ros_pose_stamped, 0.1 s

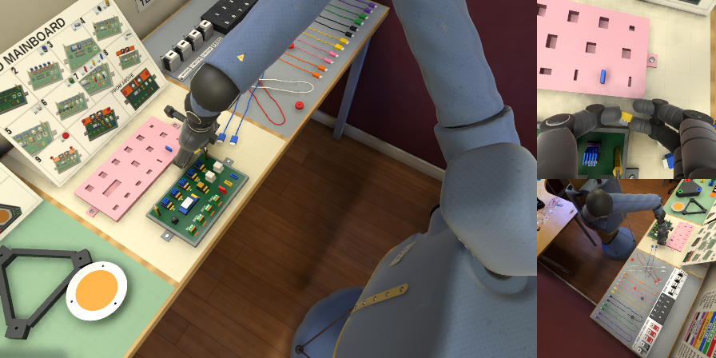R 725 -57 749, 33 -9 -94, 7 -99 12, 13, tips 0 -18 158, 15 18 160, -15 18 159. Base. Camera 235 357 1618, 27 -44 -85, -83 -56 3
pose: {position: {x: 0.7252, y: -0.0575, z: 0.7491}, orientation: {x: 0.984, y: 0.046, z: 0.166, w: 0.052}}
gripper: {position: 0.0134}
thumb: {thumb_x: 0.0000, thumb_y: -0.0183, thumb_z: 0.1580}
index: {index_x: 0.0152, index_y: 0.0176, index_z: 0.1596}
middle: {middle_x: -0.0152, middle_y: 0.0176, middle_z: 0.1595}
base: {forward: 0.0000, left: 0.0000, turn_left: 0.000}

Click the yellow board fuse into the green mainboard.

gripper: {position: 0.0113}
thumb: {thumb_x: 0.0000, thumb_y: -0.0172, thumb_z: 0.1582}
index: {index_x: 0.0152, index_y: 0.0171, index_z: 0.1599}
middle: {middle_x: -0.0152, middle_y: 0.0167, middle_z: 0.1597}
base: {forward: 0.0000, left: -0.0001, turn_left: 0.000}
